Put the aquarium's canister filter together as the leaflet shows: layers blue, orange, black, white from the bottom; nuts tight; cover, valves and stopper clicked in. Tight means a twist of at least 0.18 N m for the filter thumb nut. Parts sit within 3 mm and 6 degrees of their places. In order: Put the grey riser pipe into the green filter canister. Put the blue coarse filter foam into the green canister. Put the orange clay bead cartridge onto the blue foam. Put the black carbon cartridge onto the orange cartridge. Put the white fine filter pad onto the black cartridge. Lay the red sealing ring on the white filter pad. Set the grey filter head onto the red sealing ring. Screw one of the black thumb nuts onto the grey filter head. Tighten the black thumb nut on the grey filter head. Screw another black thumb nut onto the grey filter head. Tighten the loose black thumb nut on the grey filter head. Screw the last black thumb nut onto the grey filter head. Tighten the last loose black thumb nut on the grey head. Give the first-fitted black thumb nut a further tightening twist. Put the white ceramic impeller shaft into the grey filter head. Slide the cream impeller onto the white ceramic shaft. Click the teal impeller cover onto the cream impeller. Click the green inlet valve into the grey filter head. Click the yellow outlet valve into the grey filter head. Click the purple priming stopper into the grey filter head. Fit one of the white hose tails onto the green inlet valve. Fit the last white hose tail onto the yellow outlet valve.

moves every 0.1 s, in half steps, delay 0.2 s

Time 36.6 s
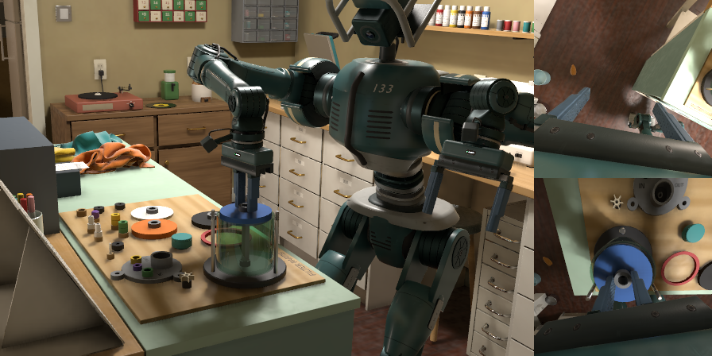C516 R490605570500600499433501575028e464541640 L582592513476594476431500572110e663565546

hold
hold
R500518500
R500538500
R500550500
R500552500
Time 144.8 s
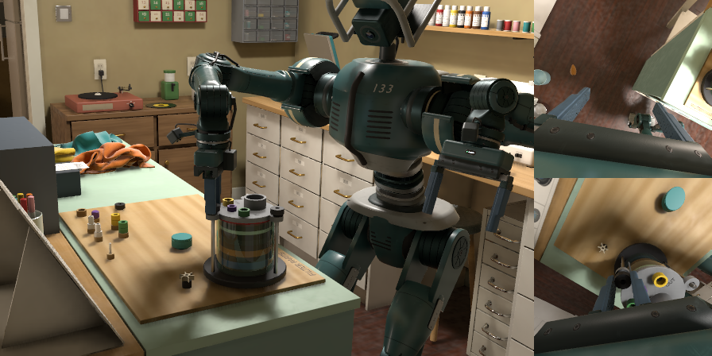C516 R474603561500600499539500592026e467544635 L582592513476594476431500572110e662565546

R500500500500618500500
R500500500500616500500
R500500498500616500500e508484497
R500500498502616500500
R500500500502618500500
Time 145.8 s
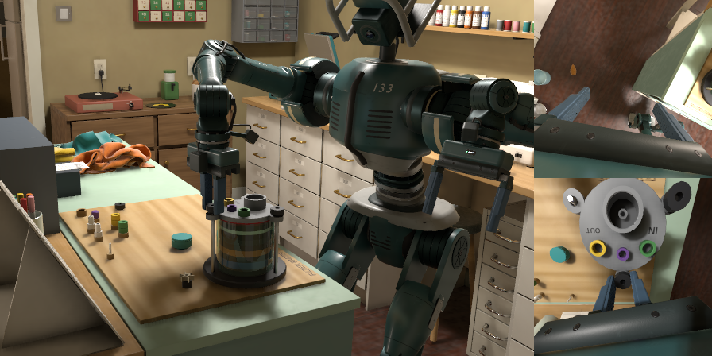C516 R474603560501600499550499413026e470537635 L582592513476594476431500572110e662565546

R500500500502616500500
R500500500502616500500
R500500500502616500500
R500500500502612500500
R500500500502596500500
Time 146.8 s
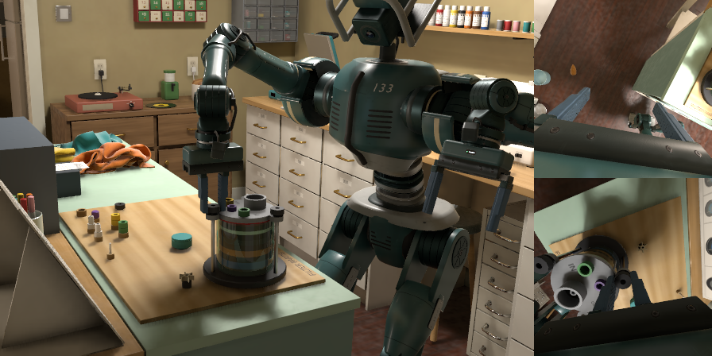C516 R474603560500600499408500460026e475529633 L582592513476594476431500572110e662565546

R500500500500500500511
hold
hold
hold
R500500500502472500500
R500500500500426500500
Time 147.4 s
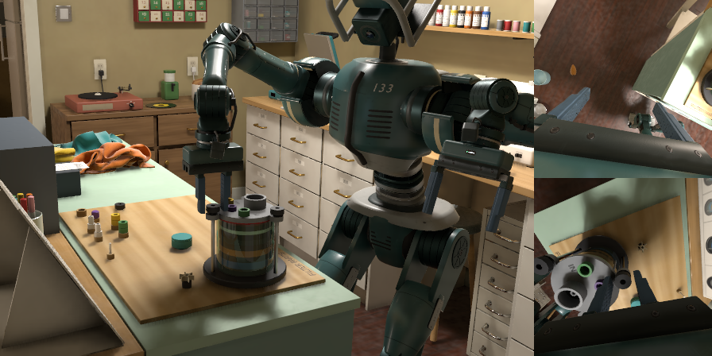C516 R474603560500600499408500460037e475529633 L582592513476594476431500572110e662565546

R500500500500396498500
R500500500500386500500
R500500500498382500500
R500502500500384500500
R500500500500382500500
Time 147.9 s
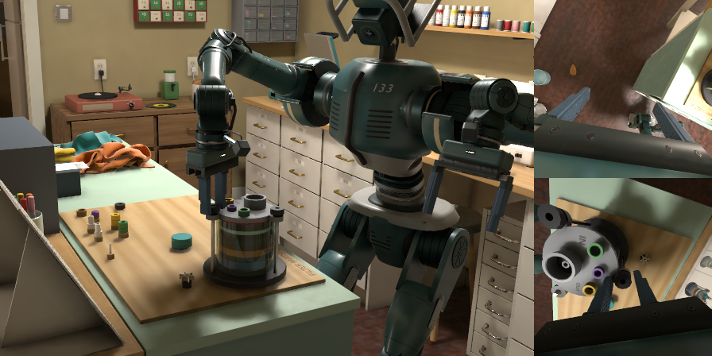C516 R474603560501600499456500410037e473533634 L582592513476594476431500572110e662565546

R500500500500384500500
R500500500500384500500
R500502500500384500500
R500500500498386498500
R500500500500384498500e495510505
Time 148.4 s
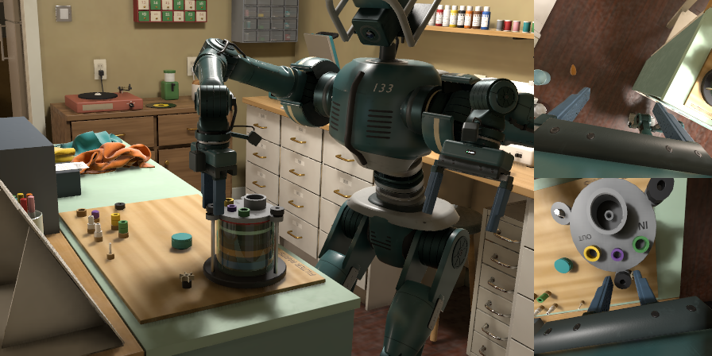C516 R474603560500600500562500421037e470538635 L582592513476594476431500572110e662565546

R500500500500384500500
R500500500500382500500
R500500500500382500500
R500500500498384500500
R500500500498384500500
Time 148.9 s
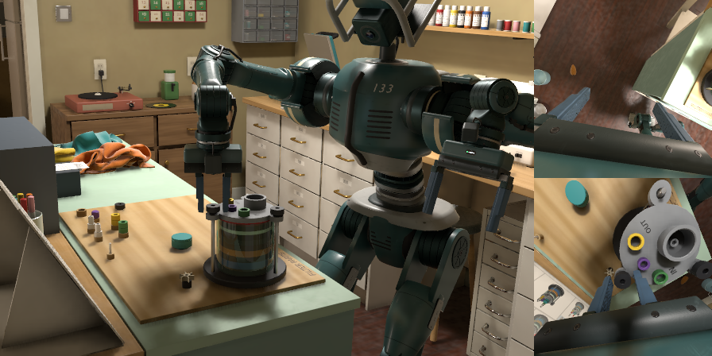C516 R474603560501600500598499520037e468542635 L582592513476594476431500572110e662565546

R500500500500384500500
R500500500500384500500
R500500500500384500500
R500502500500394500500e500504498
R500500500500416500500
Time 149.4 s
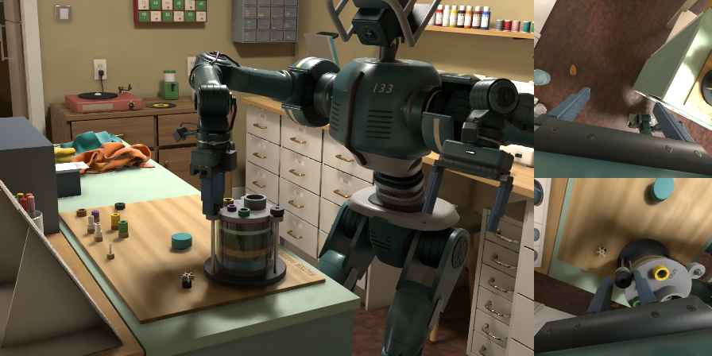C516 R474603560500600499514501599037e466546635 L582592513476594476431500572110e662565546

R500500500500444500481
R500500500500474500500
hold
hold
R500500498500528500500
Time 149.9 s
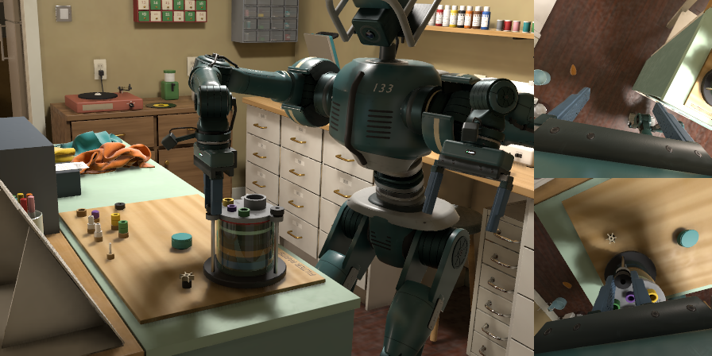C516 R474603561500600499460501591027e466546635 L582592513476594476431500572110e662565546

R500500498500574500491
R500500498500606500500
R500500500500616500500
R500500500500618500500e506482497
R500500500502616500500
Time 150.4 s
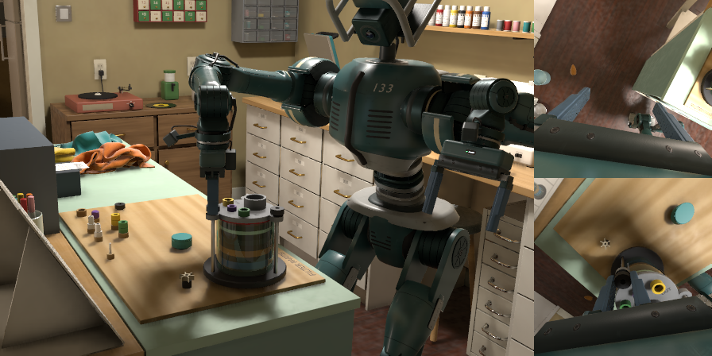C516 R474603560500600499506501600026e466546635 L582592513476594476431500572110e662565546

R500500500502616500500
R500500500500616500500
R500500500500616500500
R500500500502618500500
R500500500502618500500
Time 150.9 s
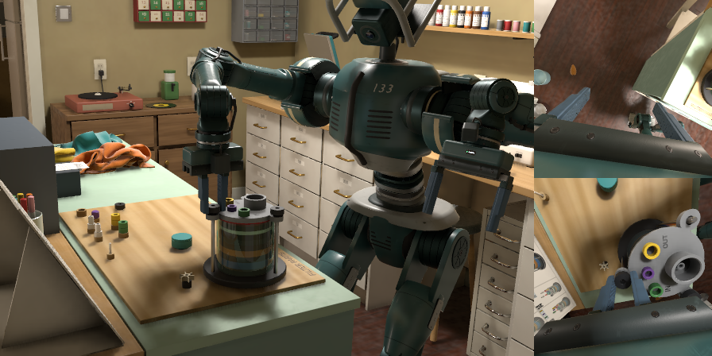C516 R474603560500600499592500539026e467542635 L582592513476594476431500572110e662565546

R500500500500616500500e508482499
R500500500500616500500
R500500500500616500500
R500500500500616500500
R500500500500616500500
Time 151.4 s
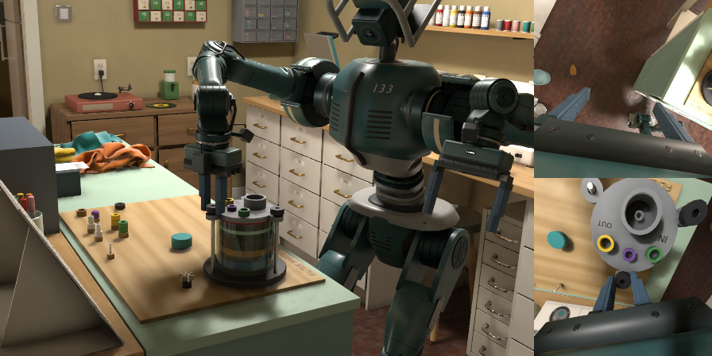C516 R474603560501600499576499435026e469538635 L582592513476594476431500572110e662566546

R500500500502616500500e513480496
R500500500502618500500
R500500500502616500500
R500500500502616500500
R500500500502608500500
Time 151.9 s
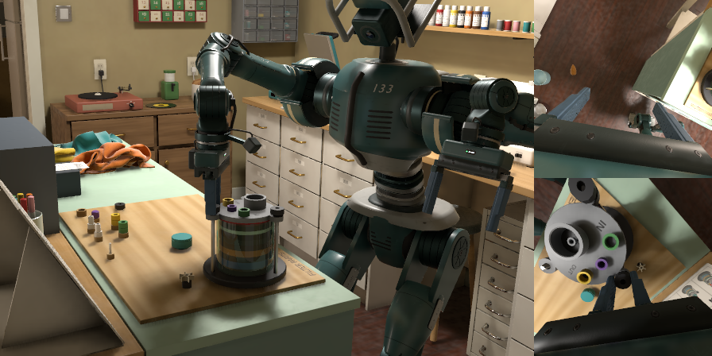C516 R474603560501600499464499407026e472533634 L582592513476594476431500572110e662566546

R500500500502588500500
R500500500502558500500
R500500500502524500500
hold
hold
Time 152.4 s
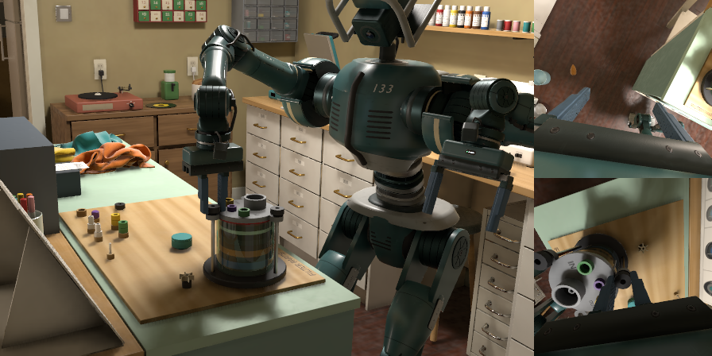C516 R474603560500600499409500459026e475530633 L582592513476594476431500572110e662566546

R500500500500500500511
hold
hold
hold
R502500500500492500500
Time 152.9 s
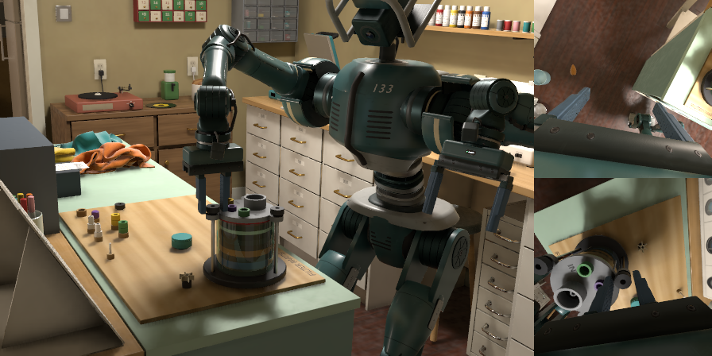C516 R474603560500600499409500460037e475530633 L582592513476594476431500572110e662566546

R502500500500450500500
R500500500500406500500
R498500500500388498500
R498500500500386500500
R500500500500386500500
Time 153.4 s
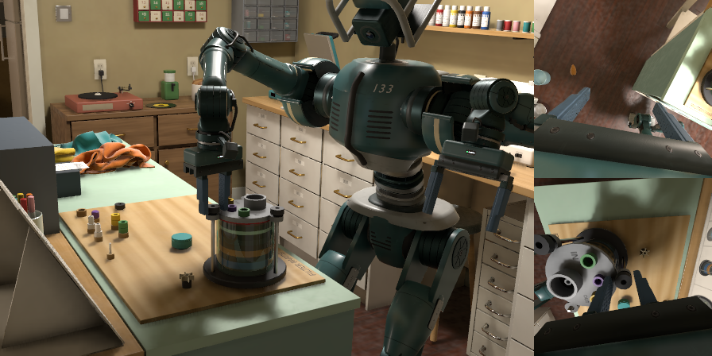C516 R474603560500600499430500429037e473532634 L582592513476594476431500572110e662566546

R502500500500384500500e492512501
R500500500500382500500
R500500500500382500500
R500502500500386498500
R500500500498384498500
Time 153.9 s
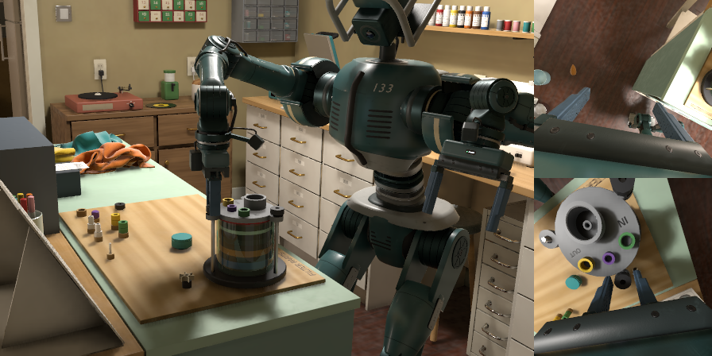C516 R474603560500600500543499410037e470537634 L582592513476594476431500572110e662565546

R500500500498382500500
R500500500500382500500
R500500498500384500500
R500500500500384500500
R500500500500382500500e498506502
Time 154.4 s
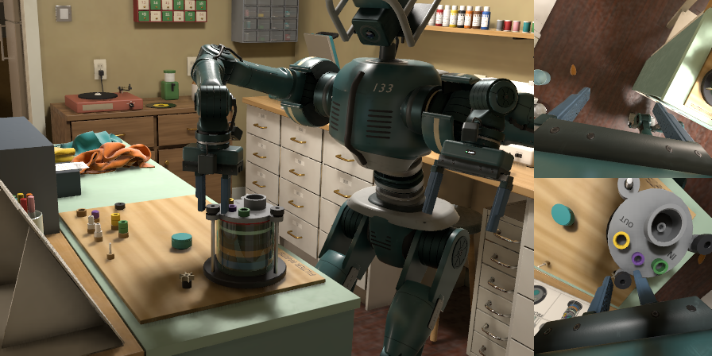C516 R474603560501600500599499487037e468541635 L582592513476594476431500572110e662565546

R500500500500382500500
R500500500498382500500
R500500500500384498500
R500500500500382500500
R500502500500388500500
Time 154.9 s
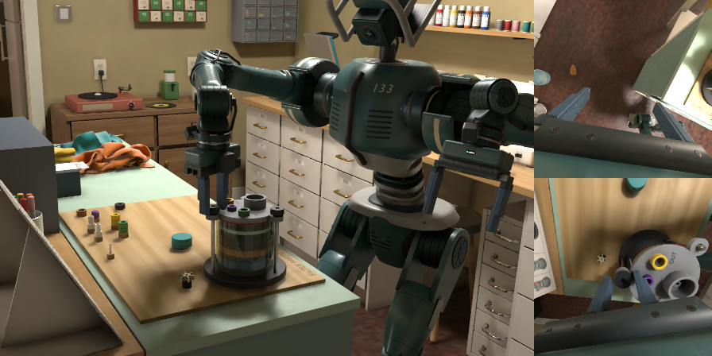C516 R474603560500600499556501583037e467544635 L582592513476594476431500572110e662565546

R500500500500406500500
R500500500500428500481
R500500500500460500500
R500500500500486500500
hold
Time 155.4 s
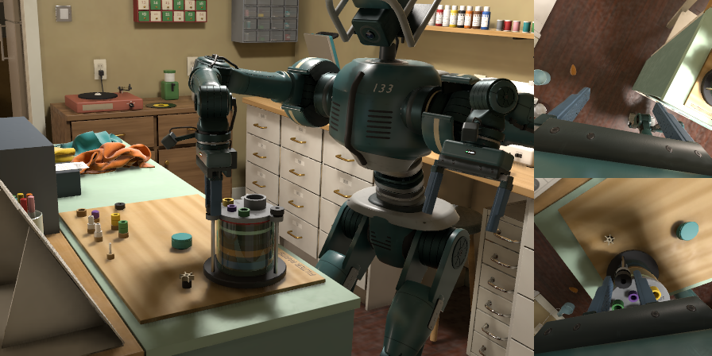C516 R474603560500600499462501592029e466547635 L582592513476594476431500572110e662565546

R500500498500510500500
R500500498500550500491
R500500500500594500500e504486497
R500500500500614500500
R500500500500616500500
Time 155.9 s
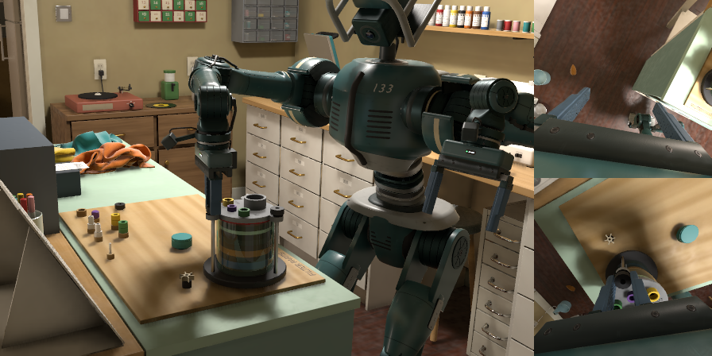C516 R474603561500600499474501597026e466547635 L582592513476594476431500572110e662565546

R500500500500616500500
R500500500500616500500
R500500500502616500500e508484497
R500500500502618500500
R500500500500616500500
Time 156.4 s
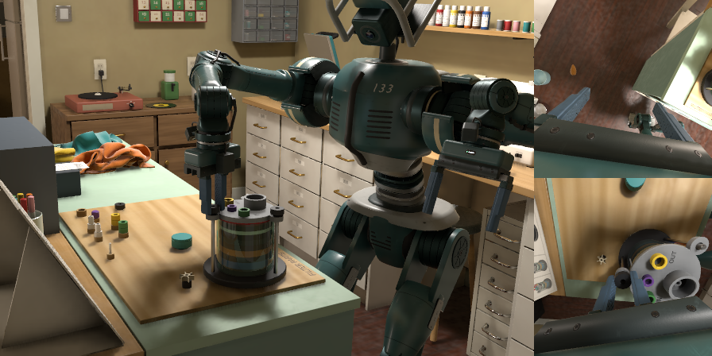C516 R474603560500600499574500567026e467544635 L582592513476594476431500572110e662565546

R500500500500616500500
R500500500500616500500
R500500500500616500500
R500500500500616500500e509482494
R500500500502618500500
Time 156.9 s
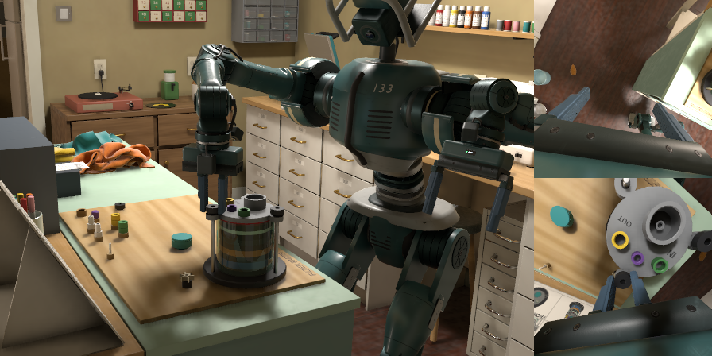C516 R474603560500600499593499462026e468540635 L582592513476594476431500572110e662565546

R500500500502616500500
R500500500500616500500
R500500500502616500500
R500500500502616500500e515480493
R500500500502616500500
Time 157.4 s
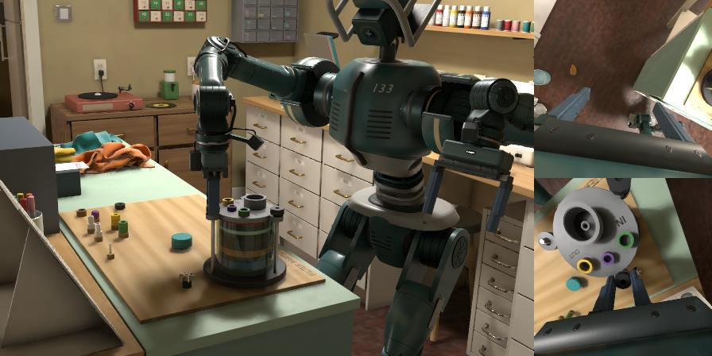C516 R474603560501600499496499400026e471535634 L582592513476594476431500572110e662565546

R500500500502614500500
R500500500502596500500
R500500500502574500500
R500500500502540500500
hold
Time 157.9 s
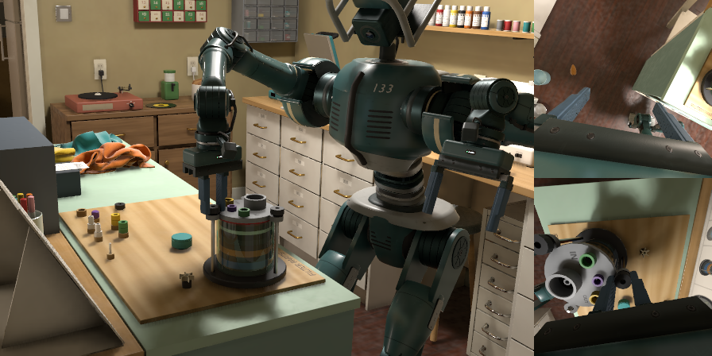C516 R474603560500600499417500444026e474531634 L582592513476594476431500572110e662565546

R500500500500502500500
hold
hold
R500500500500500500511
hold
hold
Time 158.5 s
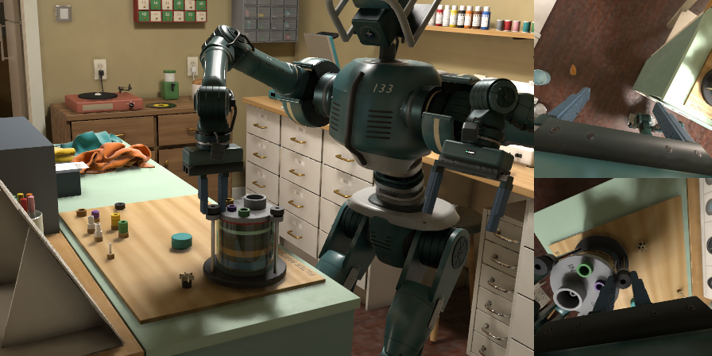C516 R474603560500600499409500460027e474530633 L582592513476594476431500572110e662565546

hold
R500500500500492500500
R500500500500450500500
R500500500500406500500
R500500500500388500500
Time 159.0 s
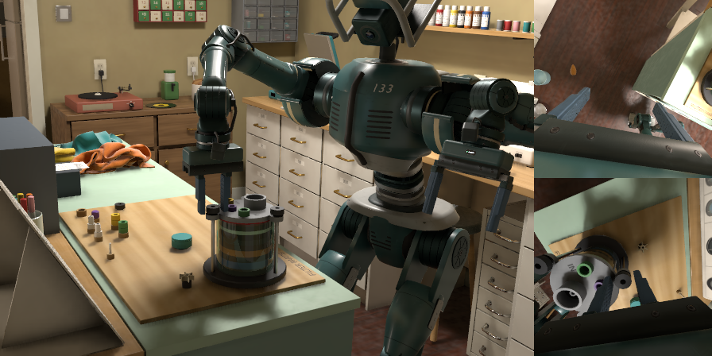C516 R474603560500600499410500457037e474530633 L582592513476594476431500572110e662565546

R500500500500386500500
R502500500500384500500
R500500500500382500500
R500500500500384500500
R500500498500384498500
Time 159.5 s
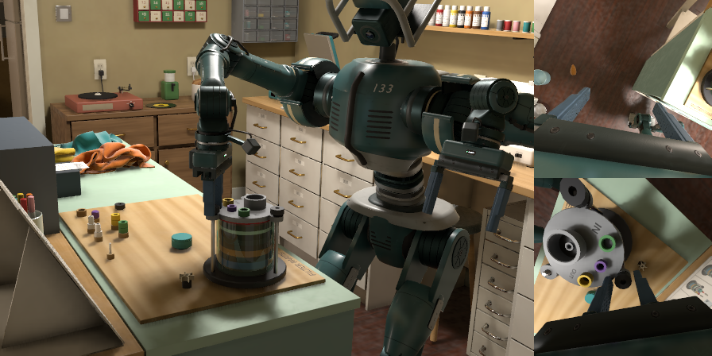C516 R474603560500600499499499400037e470536634 L582592513476594476431500572110e662565546

R500500500500386498500e494510503
R500500500500382500500
R500500500498384500500
R500502500498386500500
R500500500500382500500
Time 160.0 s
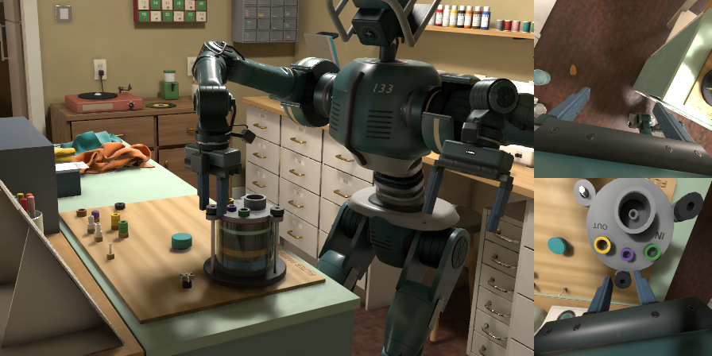C516 R474603560501600500589499455037e468540635 L582592513476594476431500572110e662565546

R500500500500382500500
R500500500500382500500
R500500500500384500500
R500500500500384500500
R500500500500388500500
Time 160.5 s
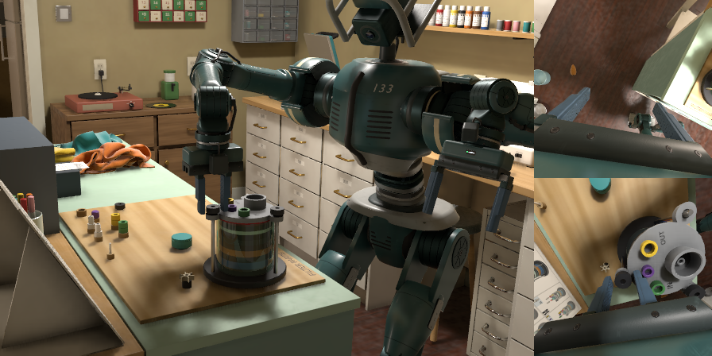C516 R474603560500600499580500560037e467544635 L582592513476594476431500572110e662565546

R500502500500412498500e500500500
R500500500500444500481
R500498500500470500500
hold
hold
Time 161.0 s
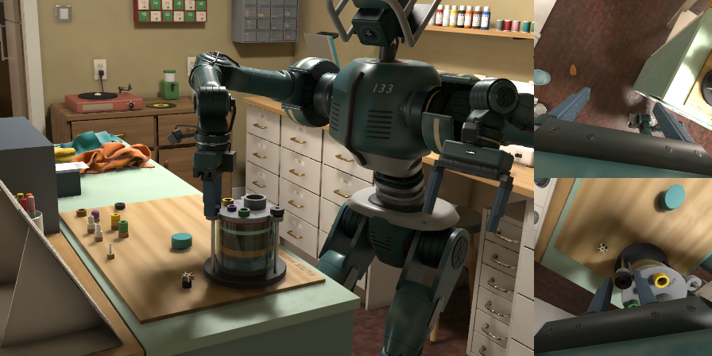C516 R474603560500600499515501599036e467545635 L582592513476594476431500572110e662565546

R500502500500510500500
R500502500500550500500
R500502500500592500500
R500502500500612500500
R500502500500616500500
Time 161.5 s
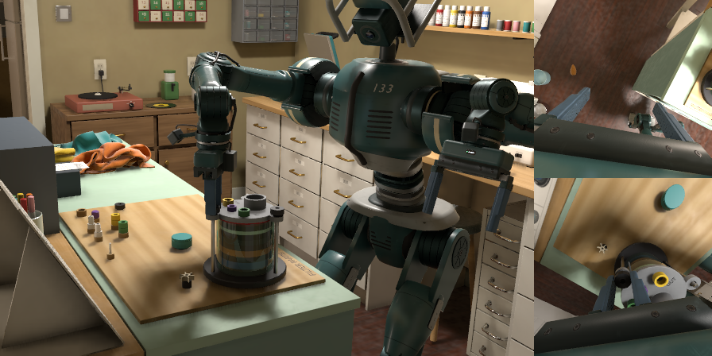C516 R474603560501600499527500596026e467545635 L582592513476594476431500572110e662565546

R500502500502616500500
R500502500502616500500
R500502500500616500500
R500502500502616500500e509482494
R500502500502616500500
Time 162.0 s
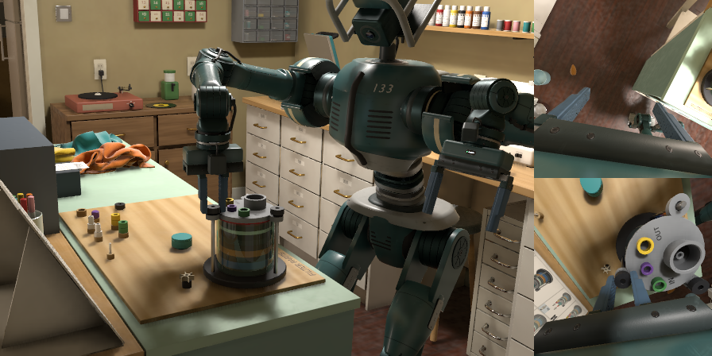C516 R474603560501600499598499520026e467543635 L582592513476594476431500572110e662565546

R500502500500618500500
R500502500500618500500
R500502500502616500500
R502502500502616500500
R502502500502618500500
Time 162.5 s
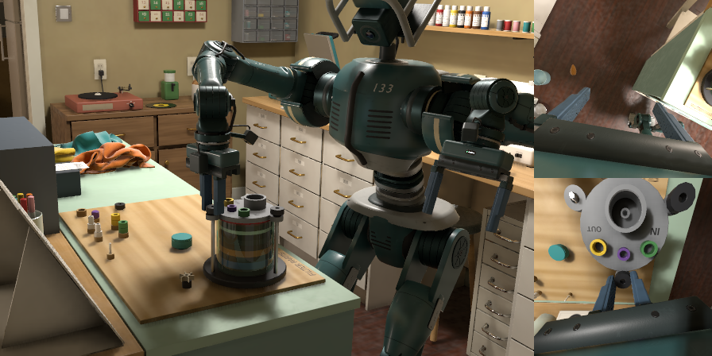C516 R474603560501600499553499415026e469538635 L582592513476594476431500572110e662565546

R502502500502616500500e513480496
R502502500502616500500
R502502500502618500500
R502502500502614500500
R500502500500574500500
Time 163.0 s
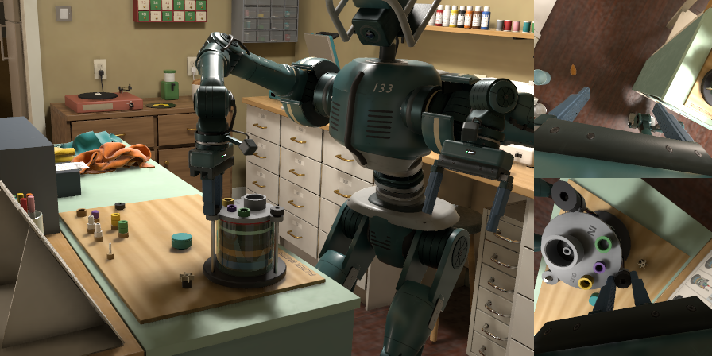C516 R474603560501600499458499409026e472534634 L582592513476594476431500572110e662565546

R500502500500532500500
hold
hold
R498500502500502500510
hold
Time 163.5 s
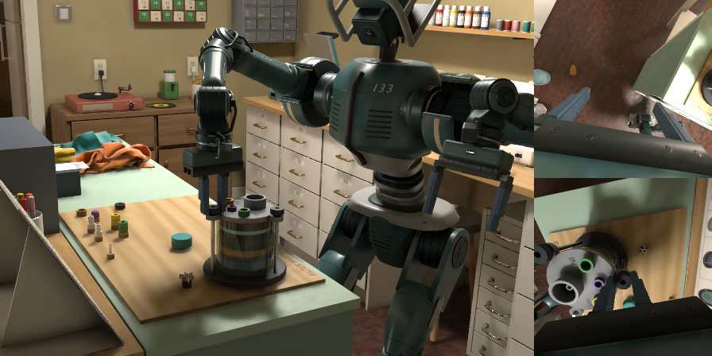C516 R474603560501600499416500446027e474531633 L582592513476594476431500572110e662565546

R500500500
hold
R500496500
R498482500
R496466503500498500500
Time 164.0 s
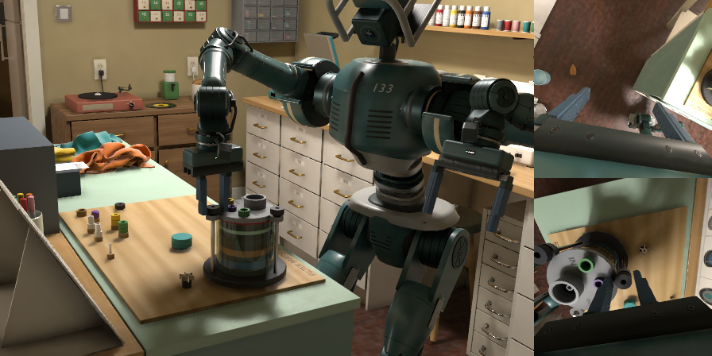C516 R474604560501600499416500447037e474531633 L582592513476594476431500572110e662565546

R490464514500486500500
R482470527500472500500
R468486548500456500500
R454502566500442500503
R448516578500434500500
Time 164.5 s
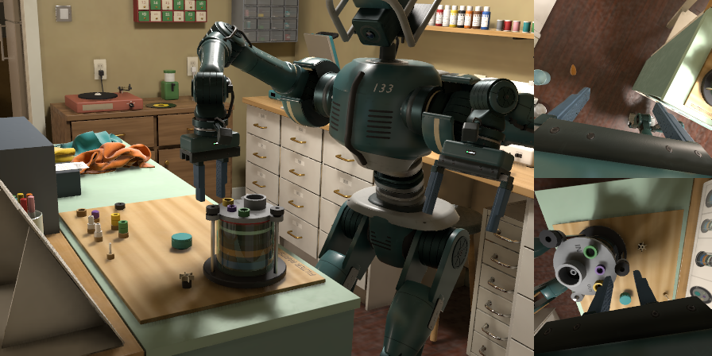C516 R472596564501600499422500438037e472528638 L582592513476594476431500572110e662565546

R445522582500428500500
R443526585502424500500
R443528585502424500500e467516579
R444528587502424500500
R444526587500424500503
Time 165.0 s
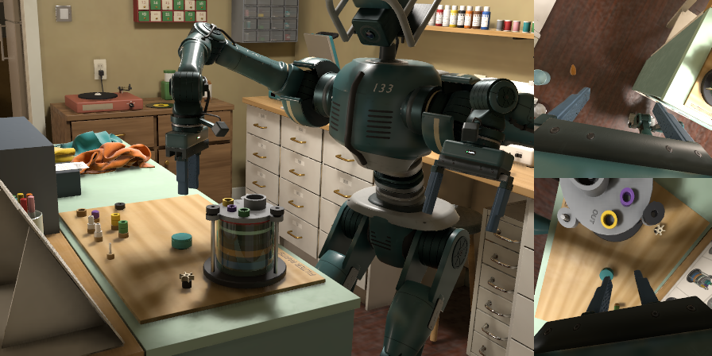C516 R457600585501600499474499403040e459530658 L582592513476594476431500572110e662565546

R444528587500426500500
R444528587502424500500
R443528585502424500500
R443526585500426500500
R443526585500426500500e500526571
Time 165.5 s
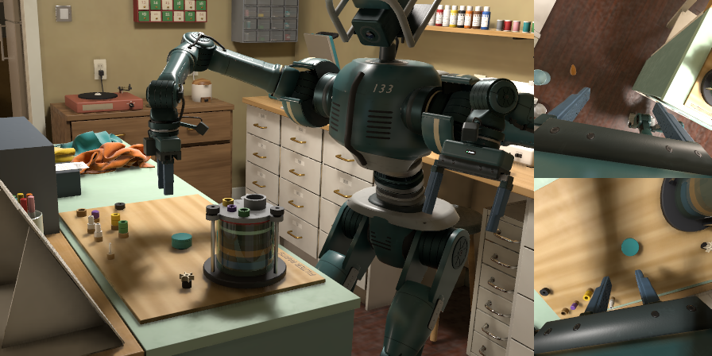C516 R440609611501600500552499414043e452539685 L582592513476594476431500572110e662566546

R443528585500424500500
R445528584500424500500e505540566
R444528587502424500503
R442526587502424500500
R443526585500424500500
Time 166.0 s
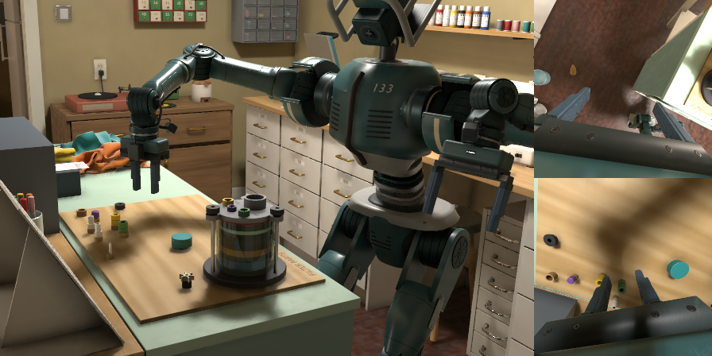C516 R426616632501600499593499462043e453547701 L582592513476594476431500572110e662565546

R445528584500424500500
R445526584500426500500
R448526580502430500500
R456524566502438500500
R469524546500456500500
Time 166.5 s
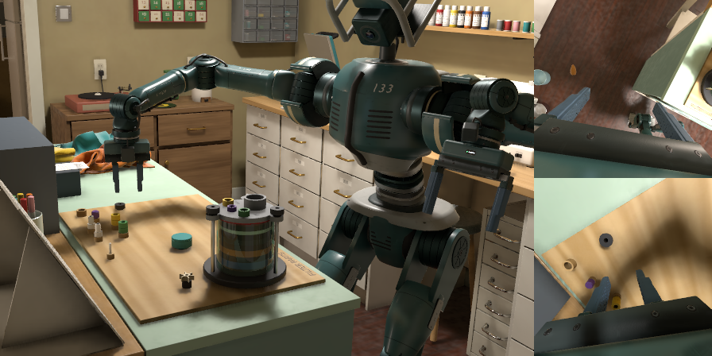C516 R410623656500600499594500533046e456554713 L582592513476594476431500572110e662565546

R482520527500472500500
R492510512
hold
hold
hold
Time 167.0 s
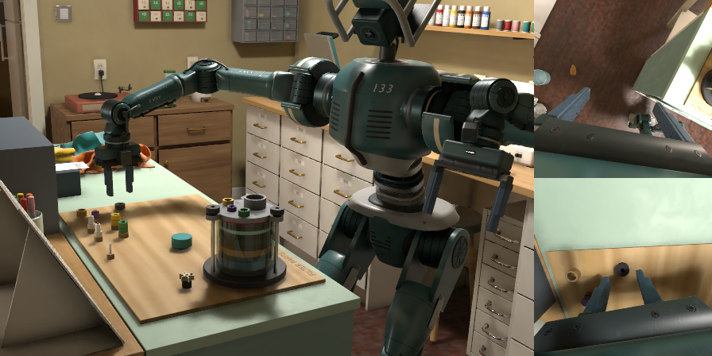C516 R403629667500600500577500564046e457557716 L582592513476594476431500572110e662565546

R500520500
R498538500500500500497
R498540502e494502487
R500532502
R500522500
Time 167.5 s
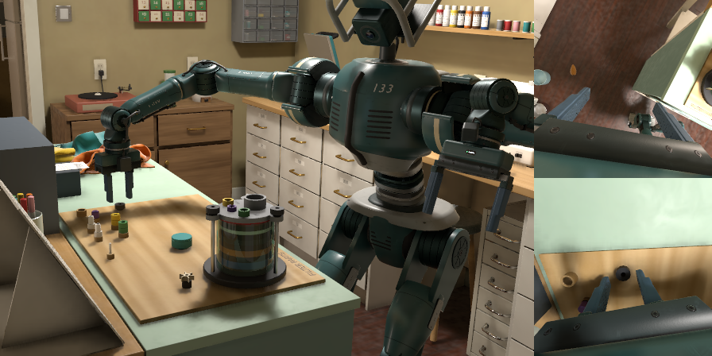C516 R402634667500600500577500564043e456558715 L582592513476594476431500572110e662565546

R500516500
R500508500
hold
hold
R500500500500498500475
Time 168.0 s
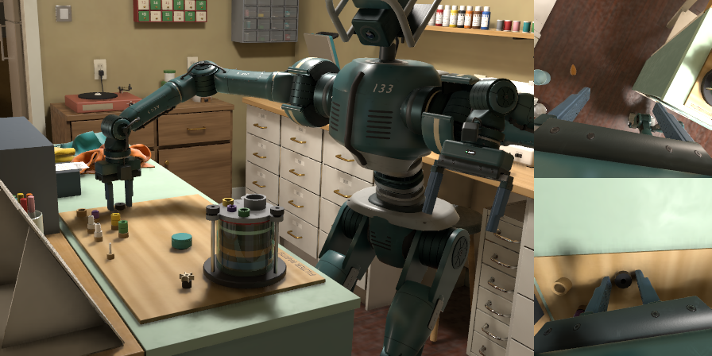C516 R402639667500600500577500564043e455558713 L582592513476594476431500572110e662566546

R500502500
hold
hold
hold
hold
hold
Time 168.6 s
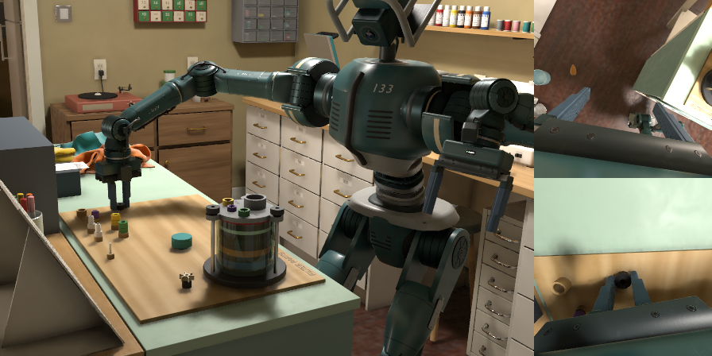C516 R402639667500600500576500565026e456558713 L582592513476594476431500572110e662566546

hold
R503488495
R511476490500496500500
R525468478500482500500
R542468462500466500500
R558466446500452500500
R566466436500444498500
